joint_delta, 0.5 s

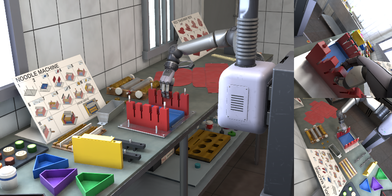R joints 128 60 33 82 -30 -67 -96, 480 -280 91, 4 -2 -100, -1 100 -2, 18, tips 13 24 105, 21 55 105, 6 55 105, -9 36 47. Torso joints 770. Base. Camera -312 1232 714, 48 -80 -35, -86 -50 -3

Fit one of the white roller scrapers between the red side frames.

R507500499501499495504505t500497500i499502501m500503500r500499503 B500500500
